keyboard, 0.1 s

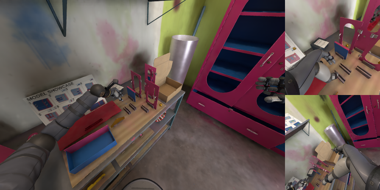R 375 181 223, -77 33 54, 59 4 81, 96, tips 15 -12 123, 21 106 124, 4 106 125, -13 107 122, -28 104 102. L -156 495 504, 50 86 7, 27 -8 -96, 33, tips 15 -23 124, 23 -71 126, 6 -71 125, -10 -40 66, -21 -39 60. Base. Camera 1493, 0 68 73, 100 0 0

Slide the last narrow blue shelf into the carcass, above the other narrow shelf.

L> d1 w3 e1 j1
